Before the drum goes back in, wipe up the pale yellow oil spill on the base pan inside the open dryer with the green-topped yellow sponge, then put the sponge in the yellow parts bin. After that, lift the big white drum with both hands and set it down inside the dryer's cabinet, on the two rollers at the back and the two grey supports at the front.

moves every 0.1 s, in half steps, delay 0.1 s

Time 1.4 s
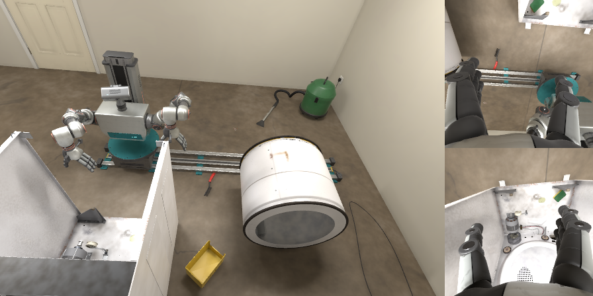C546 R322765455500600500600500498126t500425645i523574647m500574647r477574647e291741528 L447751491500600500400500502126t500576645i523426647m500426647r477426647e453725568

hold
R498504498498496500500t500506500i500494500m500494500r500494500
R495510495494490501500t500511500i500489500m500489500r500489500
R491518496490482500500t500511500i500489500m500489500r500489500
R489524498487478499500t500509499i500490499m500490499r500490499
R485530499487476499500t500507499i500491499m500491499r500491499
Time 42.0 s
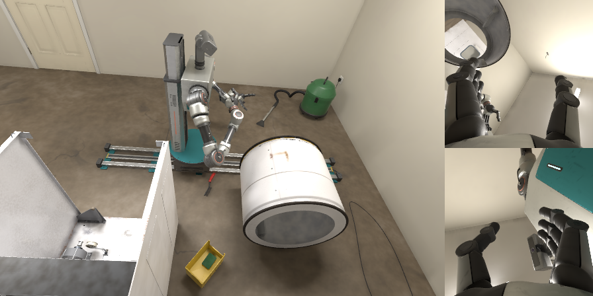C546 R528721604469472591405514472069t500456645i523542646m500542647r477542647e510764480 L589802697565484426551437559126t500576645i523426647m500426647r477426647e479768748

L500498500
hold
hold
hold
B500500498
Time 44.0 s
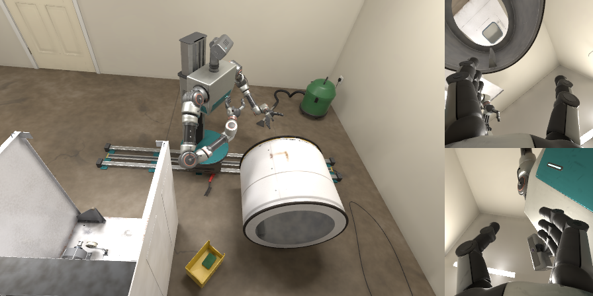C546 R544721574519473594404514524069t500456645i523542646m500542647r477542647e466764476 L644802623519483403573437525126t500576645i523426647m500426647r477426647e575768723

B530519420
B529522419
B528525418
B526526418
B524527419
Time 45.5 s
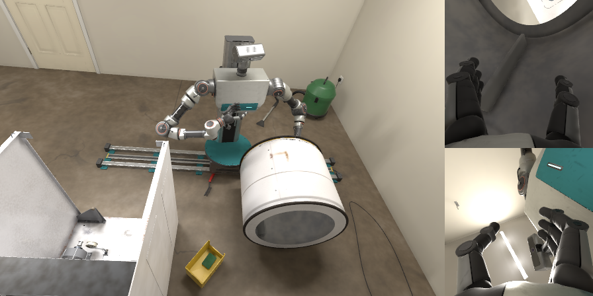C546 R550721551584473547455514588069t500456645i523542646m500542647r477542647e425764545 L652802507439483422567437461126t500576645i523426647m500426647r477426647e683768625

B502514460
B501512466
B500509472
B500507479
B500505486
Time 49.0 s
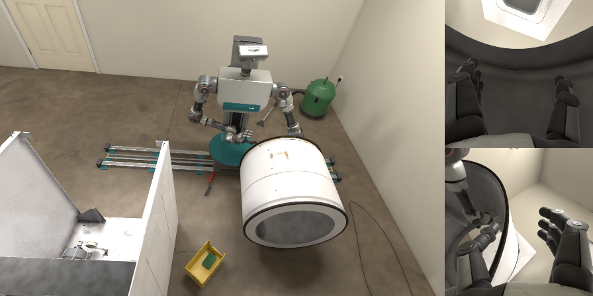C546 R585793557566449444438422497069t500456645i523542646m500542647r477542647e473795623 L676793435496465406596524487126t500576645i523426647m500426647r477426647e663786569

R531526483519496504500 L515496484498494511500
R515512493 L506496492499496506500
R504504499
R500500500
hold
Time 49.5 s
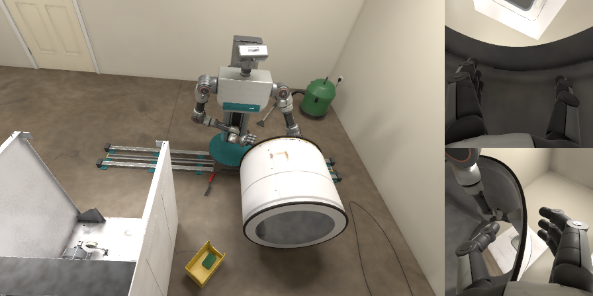C546 R589797555568455441439421490069t500456645i523542646m500542647r477542647e477796623 L678793433500465406595530489126t500576645i523426647m500426647r477426647e661786567

hold
hold
hold
R500500498
hold
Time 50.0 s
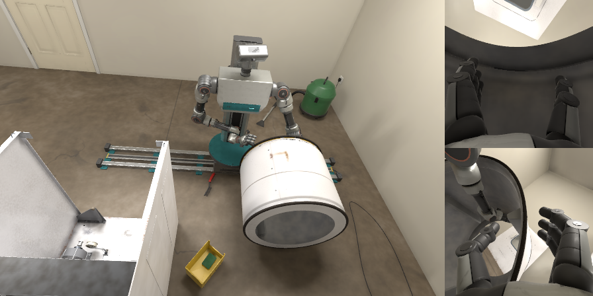C546 R589796555568455441439421490069t500456645i523542646m500542647r477542647e477796623 L678793433500465406595530489126t500576645i523426647m500426647r477426647e661786567

hold
hold
R506494490505502503500t500505500i500494500m500494500r500495500 L502492500
R512488481508506506500t500511500i500489500m500489500r500489500 L502484500
R517482476506506509500t500512500i500488500m500488500r500488500 L502480500
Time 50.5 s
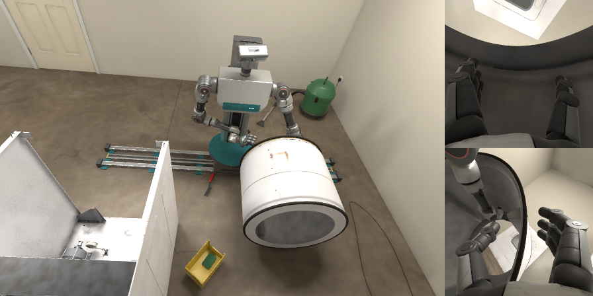C546 R590796553568458440440421489064t500458645i523540646m500540647r477540647e477796624 L678792433500465406595530489126t500576645i523426647m500426647r477426647e662786567

R518480469507506511500t500512500i500488500m500488500r500488500 L502480500
R519480467504504509500t500512500i500488500m500488500r500488500 L500484500
R517482467502500510500t500505499i500498500m500497499r500497499 L500486500
R517484465500500510500t500516496i500493499m500492498r500492498 L500488500
R517484467500500508500t500504500i500497500m500497500r500497500 L498490500
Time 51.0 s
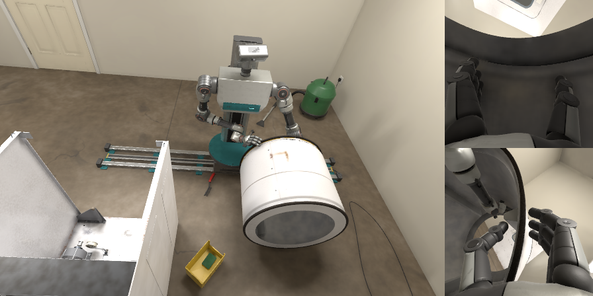C546 R595791545569466436448416488035t500472645i523526646m500525646r477525646e485795629 L678787433500465406595530489126t500576645i523426647m500426647r477426647e662787568

R515486474499500506500t500508498i500495499m500495499r500495499 L500492500
R510490479501500506500t500518493i500489497m500489497r500489497 L500494500
R506494488t500498501i500500501m500501501r500500501 L500496500
hold
Rt500489504i500505502r500505502
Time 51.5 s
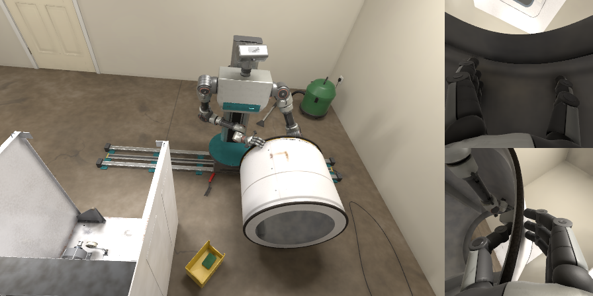C546 R598788539571470436452413487021t500481643i523520646m500520646r477520646e491795629 L678785433500465406595530489126t500576645i523426647m500426647r477426647e662787569

Rt500494502
Rt500498501
Rt500501500i500498500m500498500r500498500
Rt500506500i500494500m500494500r500494500
hold
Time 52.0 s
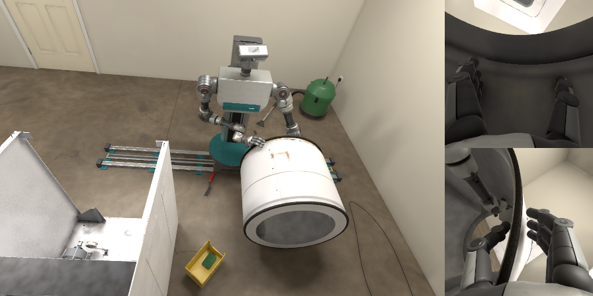C546 R598788539571470436452413487025t500477645i523520647m500520647r477520647e491795629 L678785433500465406595530489126t500576645i523426647m500426647r477426647e662787569

Rt500505500i500494500m500494500r500494500
Rt500505500i500494500m500494500r500494500
Rt500501500i500494500m500494500r500494500
Ri500494500m500494500r500494500
Ri500494500m500494500r500494500
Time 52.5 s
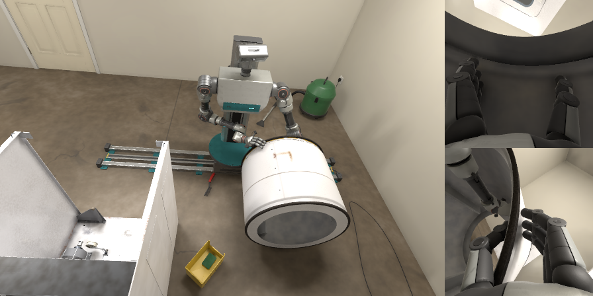C546 R598788539571470436452413487014t500479646i523511647m500511647r477511647e491795629 L678785433500465406595530489126t500576645i523426647m500426647r477426647e662787569

Rt500502499i500494500m500494500r500494500
Rt500505498i500498499m500498499r500498499
Rt500519492i500493496m500492496r500493496
Rt500531485i500488493m500486493r500487493
Rt500536480i500486492m500482491r500483491
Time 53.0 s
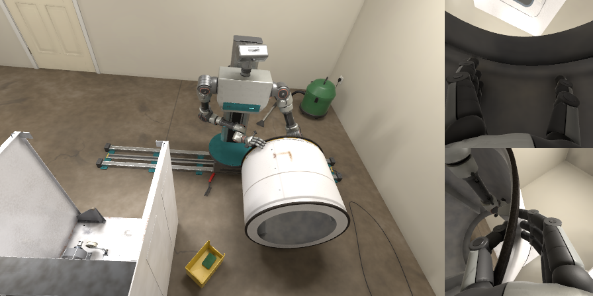C546 R598788539571470436452413487011t500480645i523504645m500509647r477508647e491795629 L678785433500465406595530489126t500576645i523426647m500426647r477426647e662787569

R498494500t500534481i500490495 L498494500500500498500
R498488500500500500500i500494497m500481490r500482491 L494486501
R498482500 L492482500500500498500
R497478503m500482491r500483492 L492478500499500496500
R495474503 L492472500499500496500
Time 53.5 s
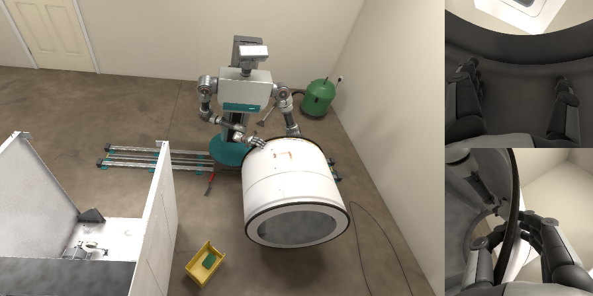C546 R599788539571471436453413487010t500480645i523497642m500508646r477506646e491795630 L677784433499466406596527489126t500576645i523426647m500426647r477429648e662787570

R495470503 L490466500r500496499
R495466503 L489460498498500500500r500494498
R493466506 L489454498r500491497
R493464506 L490448500495498503500r500488496
R491466506 L492440500495496505500r500485495
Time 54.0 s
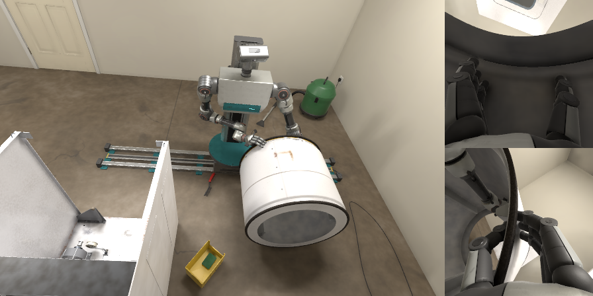C546 R598785539571472436453412487009t500479645i523495641m500506646r477505645e492794632 L675783433497467406597522489126t500576645i523426647m500426647r477436650e662788572

R487466505497498497500 L497430505495494503500r500483493
R483468506497494497500 L499428513492494502500r500483493
R482460504499494494500 L501432514492494500500t500496502r500484493
R482464504499496494500 L501440514493494497500r500484493
R487474505 L503450512t500494503r500485493
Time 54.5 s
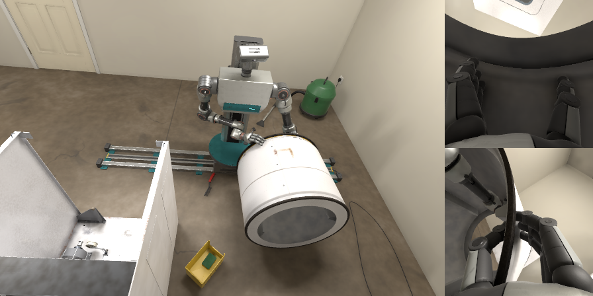C546 R595780539573471438454412486009t500479645i523494640m500506645r477506646e488794632 L675776436502468405597525493126t500580643i523426647m500426647r477429648e657791575

R493482504501498496500 L499458504493498497500t500493503r500485493
Lt500492503r500484493
R497486505499500496500 L498464500t500492503r500484493
Lt500492503
Lt500492503r500485492
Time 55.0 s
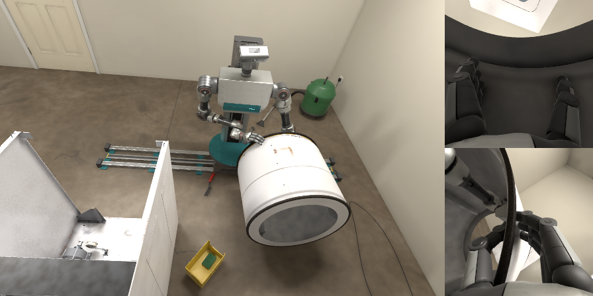C546 R594779539574471439454413485009t500479645i523494640m500506645r477505646e487794632 L675774437504467406597524496126t500577644i523426647m500426647r477426647e653792575

R495484503 L496466501e518490496
R495478503e500492498 L496458501t500492503e520482496
R497468505e500482498 L494448501e518472496
R497460507e502472500 L494438501e520462496
R497452505e504464501 L497430503t500491504r500486494e518456496
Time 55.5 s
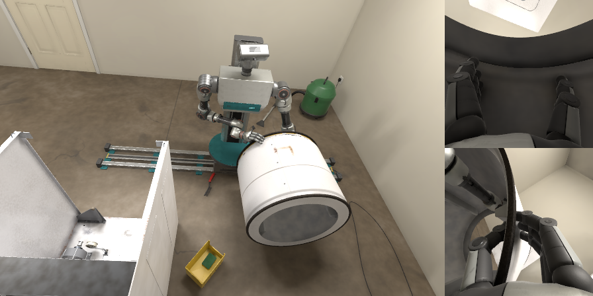C546 R594774539574471439454413486009t500479645i523494640m500505645r477505646e486790631 L675771436505468406597525496126t500577644i523426647m500426647r477426646e653789575

R497446505e505460503 L497422503e518452496
R497438505e507458505 L494416501e517452494
R497440505e507458505 L494420501e515452495
R495446505e504460501 L495426503e516452496
R495450505e502460500 L495430503t500492503e518452498
